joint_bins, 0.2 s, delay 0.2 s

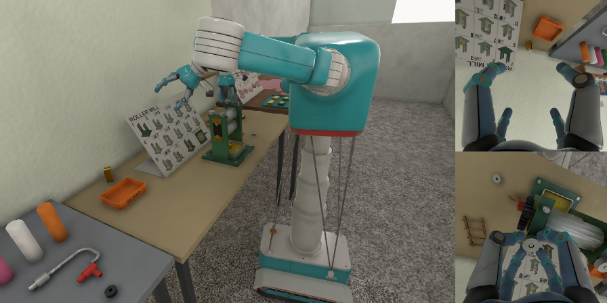R joints 82 43 -71 105 -91 90 -155, 426 -114 249, 1 0 -100, 60 80 1, 29, tips 0 -22 123, 21 0 123, 0 20 123, -20 0 123. L joints 97 68 -84 126 -127 80 -130, 523 241 381, 76 13 -63, -56 62 -55, 103, tips 0 59 123, 59 0 123, 0 -58 124, -59 0 123. Torso joints 488. Base. Camera 98 994 619, 26 -83 -49, -96 -26 -6

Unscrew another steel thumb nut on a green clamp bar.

127 129 129 130 128 127 211 80 128 128 128 128 128 128 128 128 128 128 128 128 128 128 128 128 128 128 128 209 128 128 128 128 128 128 128 128 128 128 128 128 128 128 128 128
